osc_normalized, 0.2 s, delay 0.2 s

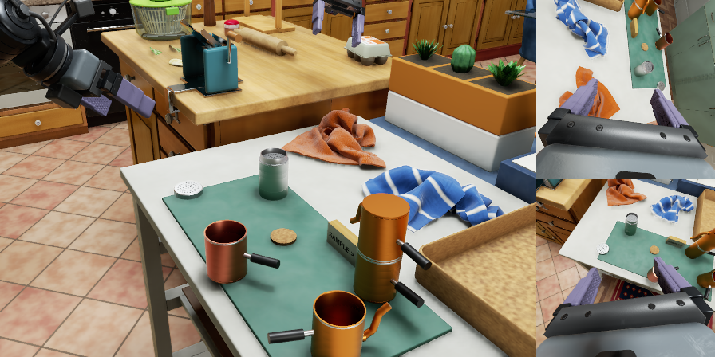R 471 -130 1090, -8 73 -68, 94 27 18, 94. L 382 454 1105, 46 -51 -73, -43 -84 33, 94. Base. Camera 1193 -442 1368, -67 57 -47, 64 76 0

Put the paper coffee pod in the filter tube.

[0.000, 0.000, 0.000, 0.000, 0.000, 0.000, -1.00, 0.000, 0.000, 0.000, 0.000, 0.000, 0.000, -1.00, 0.067, 0.007, 0.128]
